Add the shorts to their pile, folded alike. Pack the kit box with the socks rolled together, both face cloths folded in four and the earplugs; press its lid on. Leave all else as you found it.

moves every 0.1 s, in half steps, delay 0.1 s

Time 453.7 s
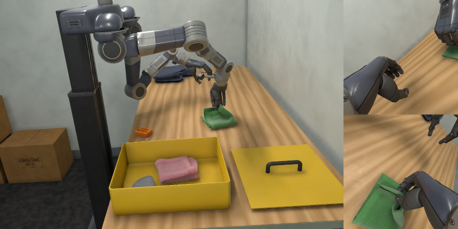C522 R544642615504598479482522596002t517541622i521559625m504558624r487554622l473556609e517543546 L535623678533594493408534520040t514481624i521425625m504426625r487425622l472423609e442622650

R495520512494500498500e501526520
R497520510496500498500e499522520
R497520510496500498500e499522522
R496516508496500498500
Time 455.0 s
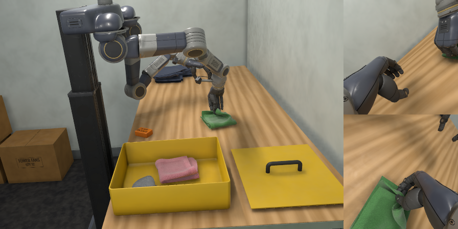C522 R542649621505596473482527594002t517541622i521559625m504558624r487554622l473556609e516550553 L535623678533594492408534520040t514481624i521425625m504426625r487425622l472423609e442622650

R496498504506500502500
R498500502510500501500t500507497i500493498m500498499r500502500l499501500
R496498504510500501500t499497500i500500499m500502500r500506500l499506500
R496498504510500501500t499489502i500506501m500507501r500509500l499509500
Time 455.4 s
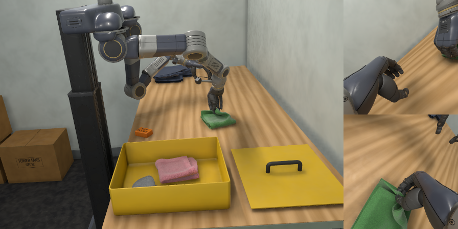C522 R541649622504597478482522596003t517540623i521559625m504558625r487555622l472557609e516552551 L535623678533594492408534520040t514481624i521425625m504426625r487425622l472423609e441621650

R496500504510500501500i500505501m500505501
R498500504508500502500t499486501i500509500m500508500r500509500l500509500
R498500504508500502500t499495501i500503500m500503500r500504500l501504500
R498498504510500501500t500493500i500506500m500506500r500507500l501507500
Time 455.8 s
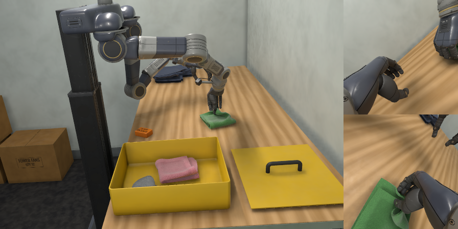C522 R541649624503599484481516597024t515527624i521566625m504566625r487566622l472568609e516554549 L535623678533594492408534520040t514481624i521425625m504426625r487425622l472423609e441621650

R496498504510500501500t500497500i500503500m500503500r500504500l501504500
R496498504508500502500t500494500i500506500m500506500r500507500l500507500
R496498504508500502500t500498500i500503500m500502500r500503500l500502500
R496498504510500501500t500494500i500506500m500506500r500506500l500505500
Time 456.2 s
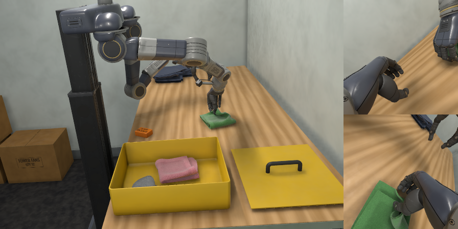C522 R540649625501600491481509598035t515522625i521572626m504572625r487573622l473575609e516557546 L535623678533594493408534520040t514481624i521425625m504426625r487425622l472423609e441621650

R496500504510500501500t500497500i500503500m500503500r500502500l500503500
R496500504508500502500t500494500i500506500m500506500r500506500l500506500
R498498504508500502500r500504500
hold
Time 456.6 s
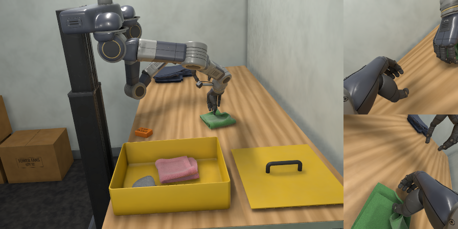C522 R540649627500600498481502598046t515517625i521578626m504577625r487578622l472580610e515560544 L535623678533594493408534520040t514481624i521425625m504426625r487425622l472423609e441621650

hold
hold
R504498498504502500500
R510496497506502500500
R514496495506502500500t500499500
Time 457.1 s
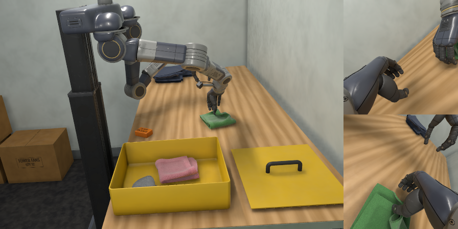C522 R541649627500600501481499598049t515515625i521579626m504579625r487580622l473581610e515562543 L535623678533594492408534520040t514481624i521425625m504426625r487425622l472423609e441621650

R514496495506504502500
R514496495506504502500
R514496497506502502500
R514496501506504500500
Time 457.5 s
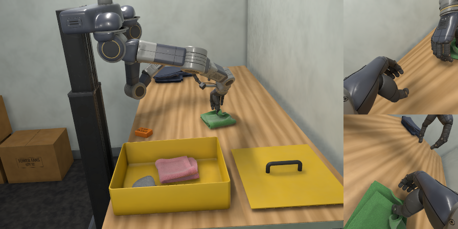C522 R544648627499600505484495599050t515514625i521579626m504579625r487580622l473581610e514564541 L535623678533594493408534520040t514481624i521425625m504426625r487425622l472423609e441621650

R514498505504504500500
R514498507504504500500
R515498509504504500500
R514498507504506500500
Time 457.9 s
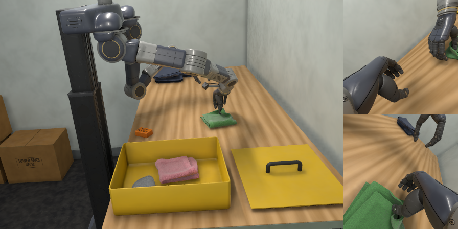C522 R548648628499600509487491599050t515514625i521579626m504579625r487580622l473581610e514566542 L535623678533594493408534520040t514481624i521425625m504426625r487425622l472423609e441621650

R514498507506506500500
R516498507506504500500
R514498507504504502500
R513498511504504502500
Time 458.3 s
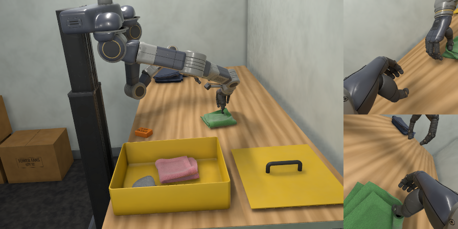C522 R552648630499599513490487599050t515514625i521579626m504579625r487580622l473581610e513568544 L535623678533594493408534520040t514481624i521425625m504426625r487425622l472423609e441621650

R513500513502504500500
R513500515502504498500
R515498515
R515498513502504500500
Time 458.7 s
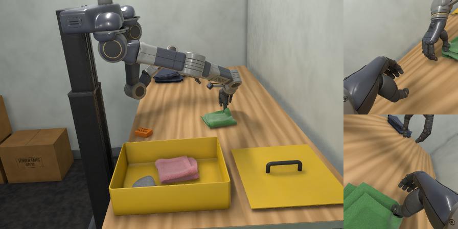C522 R555648633499599515494485599050t515514625i521579626m504579625r487580622l473581610e513570549 L535623678533594493408534520040t514481624i521425625m504426625r487425622l472423609e441621650

R513500513502504500500
R513500513502504500500
R513500513502504500500
R513500515502504500500
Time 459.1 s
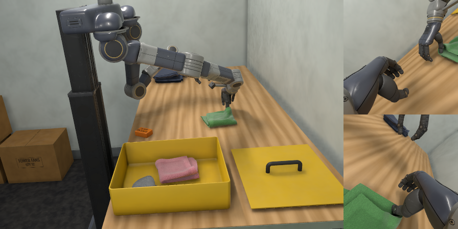C522 R559648637499599516496484599050t515514625i521579626m504579625r487580622l473581610e512571555 L535623678533594493408534520040t514481624i521425625m504426625r487425622l472423609e441621650

R511498513
R509486510502502498500
R504474508
R502470506
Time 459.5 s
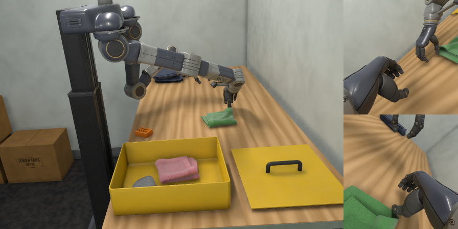C522 R562648640500599517498483599050t515514625i521579626m504579625r487580622l473581610e510572561 L535623678533594492408534520040t514481624i521425625m504426625r487425622l472423609e441621650

R502470506
R502470508
R500472508
R498482502
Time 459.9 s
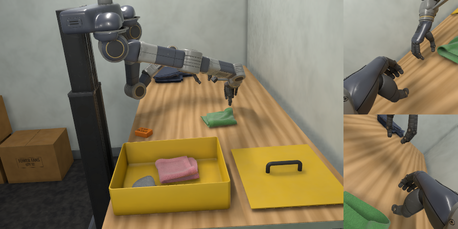C522 R563641642500598517498483598050t515514625i521579626m504579625r487580622l473581610e511569561 L535623678533594493408534520040t514481624i521425625m504426625r487425622l472423609e441621650

R498492498
hold
hold
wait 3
R496498496
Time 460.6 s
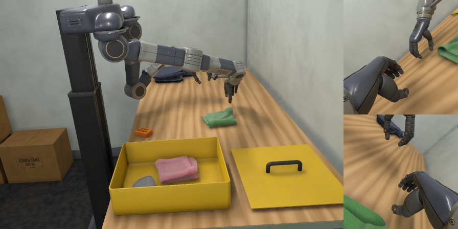C522 R563639643500598517498483598050t515514625i521579626m504579625r487580622l473581610e512567561 L535623678533594492408534520040t514481624i521425625m504426625r487425622l472423609e441621650

hold
hold
hold
R482498499502498500500
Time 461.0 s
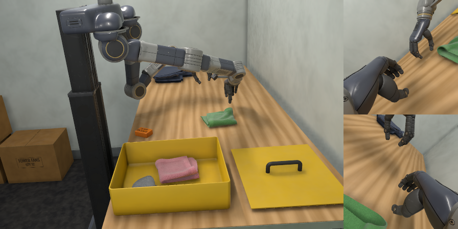C522 R563639643500598517498483598050t515514625i521579626m504579625r487580622l473581610e512567560 L535623678533594492408534520040t514481624i521425625m504426625r487425622l472423609e441621650

R464498498504496500500
R458498496504496500500
R456498495504496502500
R454500495506494502500
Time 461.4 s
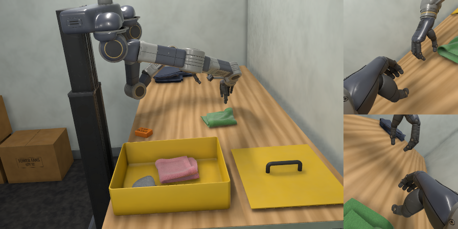C522 R556639643499598520496480598050t515514625i521579626m504579625r487580622l473581609e513567554 L535623678533594492408534520040t514481624i521425625m504426625r487425622l472423609e441621650

R454500495506494500500
R455500493504496500500
R457502492504496502500
R459508490506498502500
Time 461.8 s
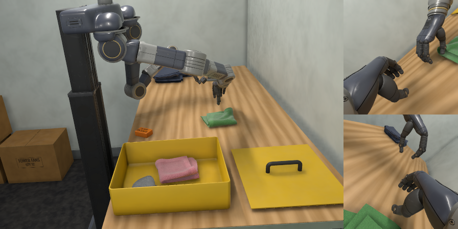C522 R546640641498597523493477597050t515514625i521579626m504579625r487580622l473581610e514567545 L535623678533594492408534520040t514481624i521425625m504426625r487425622l472423609e441621650

R461516488
R465522488502500500500
R469526488504498500500
R471528486
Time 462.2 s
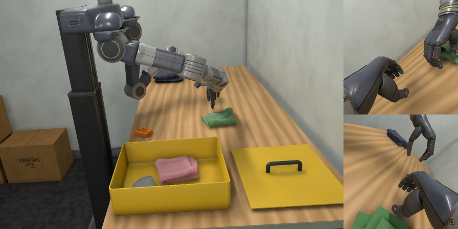C522 R539644639498597526492474596050t515514625i521579626m504579625r487580622l473581610e513570539 L535623678533594492408534520040t514481624i521425625m504426625r487425622l472423609e441621650

R475528485502500500500
R485522491
R496514496
R498510500
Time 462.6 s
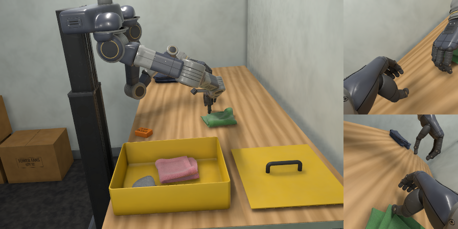C522 R535649637498596527492473596050t515514625i521579626m504579625r487580622l473581610e510575536 L535623678533594493408534520040t514481624i521425625m504426625r487425622l472423609e441621650

R498512500
R498510498
R498508498
R494506498500498500500
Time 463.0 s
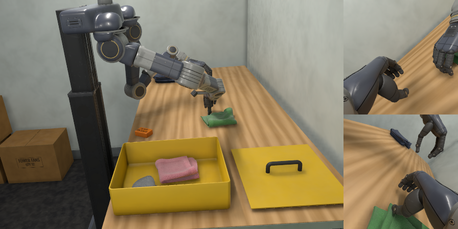C522 R535652637498596527492473596050t515514624i521579626m504579625r487580622l473581609e510576537 L535623678533594493408534520040t514481624i521425625m504426625r487425622l472423609e441621650

R488504497500496500500
R486504497500494500500
R484502495500494500500t502499500
R482502495500494500500t503499500
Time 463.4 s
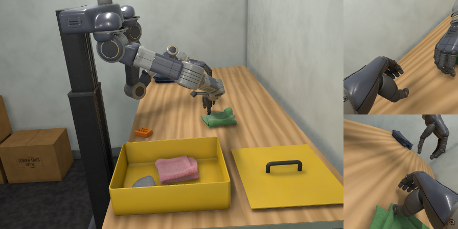C522 R534652637497596527489473596049t513515624i521579626m504579625r487580622l473581610e510577537 L535623678533594493408534520040t514481624i521425625m504426625r487425622l472423609e441621650

R484502495502494500500t503498500
R484502495502494502500t503498500
R484502497500494502500t503497501
R484502497500494500500t503497501
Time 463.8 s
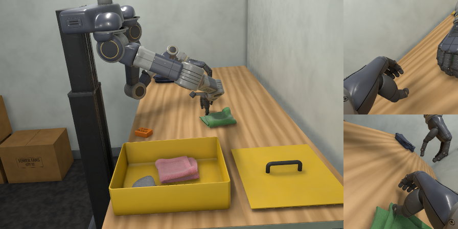C522 R531652636496596527485472595049t514516624i521579626m504579625r487580622l473581609e509577535 L535623678533594493408534520040t514481624i521425625m504426625r487425622l472423609e441621650

R484502495500494500500
R484504495500494500500t503497500
R484504495500494500500
R484504495500494502500t503497500
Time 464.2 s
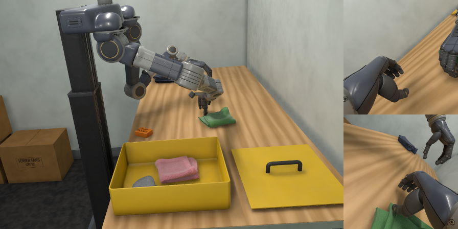C522 R528652636495596527480473594049t515515624i521579626m504579625r487580622l473581610e509577535 L535623678533594493408534520040t514481624i521425625m504426625r487425622l472423609e441621650

R484504495500494502500
R484502495500494500500
R484502495500494500500
hold
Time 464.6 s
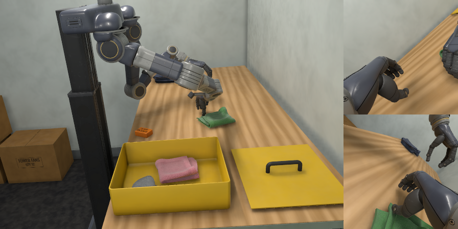C522 R526652635494596526476473593050t515514624i521579626m504579625r487580622l473581610e509577535 L535623678533594493408534520040t514481624i521425625m504426625r487425622l472423609e441621650

hold
hold
R496492498502498502500t501502500i500498500m500499500r500494500l500494500 L493502490500506498500t501497500m500501500l500501500
R496480496504498502500t500507500i500496500m500498500 L489506485500514498500t501493499i500503500m500502500r500501500
R498470494t499503500i500498500m500499500 L487506481498516498500t500498500i500500501m500501500
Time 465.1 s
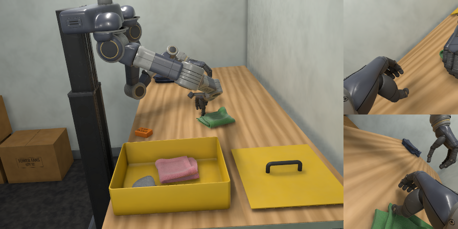C522 R525651635493596526475473593050t516514624i521579626m504579625r487578622l472580610e509576534 L535623677534594492409535522040t515480624i521425625m504426625r487425622l472423609e441621649

R500468492504500500500t500509499i500495499m500497499r500497500l500497500 L487506479498516496500t500494499i500503500m500502500r500502500l500502500
R500472492t500502500i500498500m500499500 L485508475500518496500t500500501i500501500m500501500
R499478490502500502500t500506499i500496499m500497499r500497500l500498500 L484510473500518498500t500495499i500504499m500502499r500502500l500502500
R499482488504500502500t499500500i501500500m500500501 L486510473498520498500t500501500i500501500m500501500
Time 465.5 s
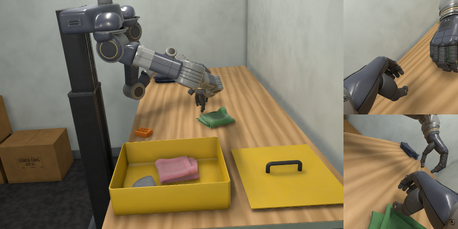C522 R525645633493595529475470592038t516522624i521574625m504576625r487573622l472574610e510574531 L532625672534593487413537533032t515475624i521428625m504428625r487427622l472425609e440621648

R501484484t499499500i500499500m500497500r500501500l500501500 L488510471498520498500t500501500i500502500m500502500r500502500l500502500
R503486478504500502500t500502500i500499500m500499500 L486512469498520498500t500499500m501500500
R502488474506502502500t500500501m500497500r500500499l500500499 L486512467498520496500t500500501i500502500m500502500r500502500l500502500
R502488470t500502500m500499500r500499500l500499500 L488512465498520496500t500497500m500501500
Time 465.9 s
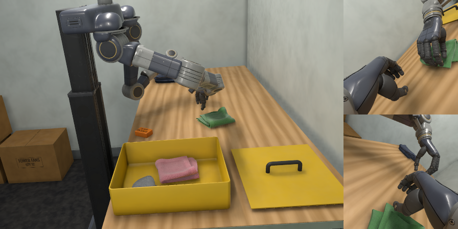C522 R526642630491595531475468591036t515523624i521573625m504574625r487572622l472574610e509573527 L530628666533592481419538545030t515475624i521430625m504430625r487429622l472427609e439621647

R504488466504502500500t500507499i500496500m500497500r500498500l500498500 L488512461500522496500t500500501i500502500m500502500r500502500l500502500
R506490462504502502500t500501500i500501501m500499500r500498500 L488512461500520498500t500496499i500502500m500501500
R506492462506500502500t500505499i500499500m500498500r500497500l500497500 L490512461498518498500t500500501m500502500r500502500l500502500
R506492462506500502500t500499501i500498500m500497500 L490514459496518498500t500496499i500501500m500501500
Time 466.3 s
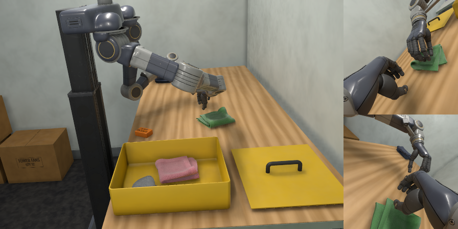C522 R527639623491593535477464591029t515527624i521570625m504572625r487571622l472573609e506574519 L527631657532591475428541557026t515473624i521432625m504431625r487431622l472429609e437621646

R506494462504502502500t500501500m500499500r500497500l500497500 L489514457496516496500t500501500i500502500m500502500r500502500l500502500
R506496462504502502500t501507498i500495499m500498499 L489512455496516496500t500496499m500501500
R504498464504502502500t500499500i500498500m500498500r500498500l500498500 L489514453498516498500t500501500i500502500m500502500r500502500l500502500
R506500466504502500500t500502500m500499500 L489514453498514498500t500497500m500501500r500501500
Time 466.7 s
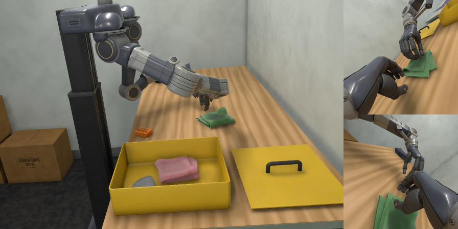C522 R529638615490592539479460589024t515529623i521568625m504570625r487567622l472569609e503575513 L525634648530590468437544564022t515471624i521434625m504433625r487434622l472432609e435621644

R506500468504502500500t499498502i500500501m500498501r500498500l500498500 L491514452496514496500t500500501i500501500m500502500r500501500
R504500470t500499500m500500501 L491514452496514496500t500497500i500501500m500501500r500501500
R504500470504502502500t500505498i500496499m500498499r500498500l500498500 L491514454498514498500t499500500i500501500m500502500r500502500l500502500
R504502470t500501500i500499500m500499500 L491514454498514498500t500496499i500502500m500501500r500501500
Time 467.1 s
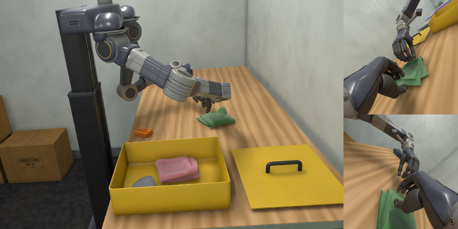C522 R530638608491591541480458588023t515529624i521567626m504568626r487565622l472567609e499576508 L524637637528589463446546570019t515469624i521436625m504435625r487435622l472433609e432620643

R504504472504502502500t500505499i500497499m500498499r500498500l500498500 L491512452496514498500t500501500m500502500r500501500
R504504474t500498501i500498500m500498500r500499500 L493512454496514498500t500497499m500501500r500501500
R504504474502502500500t500499500i500499500m500499500r500499500l500498500 L493512456498512498500t500501500i500501500m500502500l501501500
R505504476502502500500t500505499i500497500m500499500r500499500 L493512456498510498500t500497500i500501500m500499500r500501500
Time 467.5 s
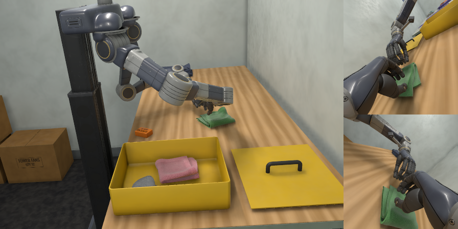C522 R532639601490589544482455587017t515533623i521563625m504566625r487563622l472565609e496578504 L522640626525587458454549574015t515468624i521437625m504437625r487437622l472435609e430620643

R503504478502500500500t500498500i500501500m500501500 L494512460498510498500t501492498i500504499m500501500l500501500
R501502486502500500500t500505499i500497499m500498500 L495506476t502485496i500508498m500503499
Rt500498501i500500501 L498500494500502498500t500504501i500499500m500501500
Rt500502500i500499500m500499500
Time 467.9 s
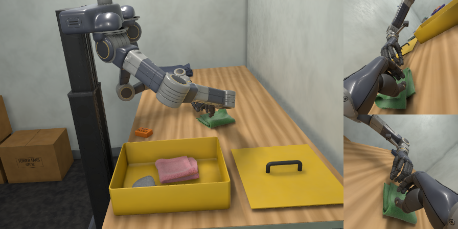C522 R533640597491588546482453587016t515533623i521562625m504565625r487562621l472564609e494579503 L521643618523587456460550577004t516459622i521442624m504438625r487437622l472436609e429620644

Rt501509498i500495499m500498499 Lm500499501
Rt500499500i500499500m500500501
Rt500505499i500496499m500498500
R498498502t499496501i500502500m500501500
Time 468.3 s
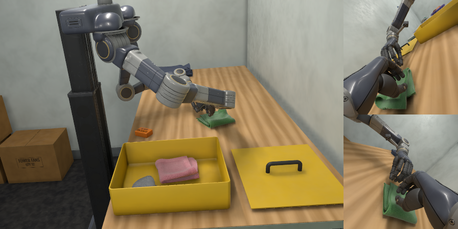C522 R533640597491588546482453587009t516537623i521559625m504563625r487562621l472564609e494579503 L521643618523587456460550577015t515468624i521438625m504438625r487437622l472436609e429620644

R500500504t500495502i500503501m500499500 L500500502
hold
hold
R498498500t500499500 L498498500
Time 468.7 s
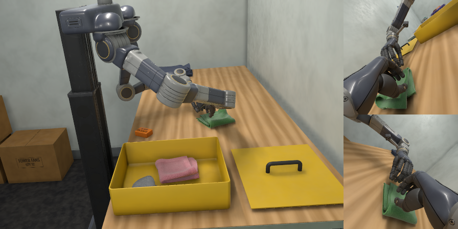C522 R533640597491588546482453587015t515532625i521562626m504562625r487562621l472564609e494579503 L522643619523587456460550577015t515468624i521438625m504438625r487437622l472436609e429620644

hold
R498500502 L498504498
R498506508 L500512494498498500500
R501510512 L502518492496498498500
R501510512 L501520490496496498500
R501508512 L501520490498496498500
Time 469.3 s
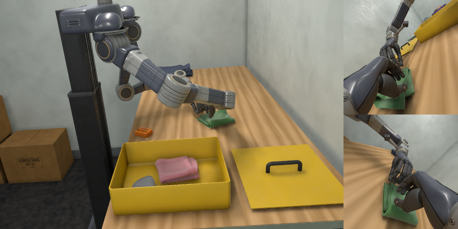C522 R533641599491588546482453587015t515532624i521562626m504562625r487562621l472564609e495580504 L522645617524586455460551576015t515468624i521438625m504438625r487437622l472436609e429620643

R501508514 L501520490498498498500
R501510510 L500516494498498498500
R498512506 L500510498
R496512504 L498508500
